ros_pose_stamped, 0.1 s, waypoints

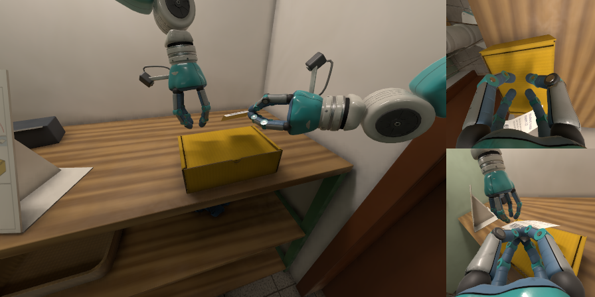R 492 28 1029, 28 95 -15, 42 -26 -87, 0, tips 0 -6 121, 7 0 123, 0 6 122, -6 0 123. L 488 167 995, -10 -14 -98, 41 90 -17, 27, tips 0 21 123, 20 0 123, 0 -20 123, -20 0 123. Base. Head 13 33. Camera 163 20 1141, 82 19 -55, 23 -97 0
right_pose: {position: {x: 0.4921, y: 0.0279, z: 1.0288}, orientation: {x: -0.755, y: -0.080, z: -0.248, w: 0.602}}
right_gripper: {position: 0.0000}
right_thumb: {thumb_x: 0.0000, thumb_y: -0.0059, thumb_z: 0.1214}
right_index: {index_x: 0.0067, index_y: 0.0000, index_z: 0.1226}
right_middle: {middle_x: 0.0000, middle_y: 0.0060, middle_z: 0.1215}
right_ring: {ring_x: -0.0056, ring_y: 0.0000, ring_z: 0.1226}
left_pose: {position: {x: 0.4876, y: 0.1674, z: 0.9953}, orientation: {x: -0.214, y: -0.973, z: 0.081, w: 0.034}}
left_gripper: {position: 0.0270}
left_thumb: {thumb_x: 0.0000, thumb_y: 0.0205, thumb_z: 0.1228}
left_index: {index_x: 0.0203, index_y: 0.0000, index_z: 0.1232}
left_middle: {middle_x: 0.0000, middle_y: -0.0199, middle_z: 0.1233}
left_ring: {ring_x: -0.0200, ring_y: 0.0000, ring_z: 0.1233}
base: {forward: 0.0000, left: 0.0000, turn_left: 0.000}
head: {pan: 0.232, tilt: 0.575}

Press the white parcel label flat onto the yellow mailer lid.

right_pose: {position: {x: 0.4952, y: 0.0350, z: 1.0046}, orientation: {x: -0.735, y: -0.117, z: -0.208, w: 0.635}}
right_thumb: {thumb_x: 0.0020, thumb_y: 0.0101, thumb_z: 0.1113}
right_index: {index_x: -0.0093, index_y: 0.0020, index_z: 0.1124}
right_middle: {middle_x: 0.0000, middle_y: -0.0160, middle_z: 0.1063}
right_ring: {ring_x: 0.0223, ring_y: 0.0030, ring_z: 0.1004}
left_pose: {position: {x: 0.5131, y: 0.1753, z: 0.9966}, orientation: {x: -0.118, y: -0.988, z: 0.100, w: 0.030}}
left_gripper: {position: 0.0272}
left_thumb: {thumb_x: 0.0000, thumb_y: 0.0207, thumb_z: 0.1229}
left_index: {index_x: 0.0206, index_y: 0.0000, index_z: 0.1233}
left_middle: {middle_x: 0.0000, middle_y: -0.0196, middle_z: 0.1229}
left_ring: {ring_x: -0.0196, ring_y: 0.0000, ring_z: 0.1229}
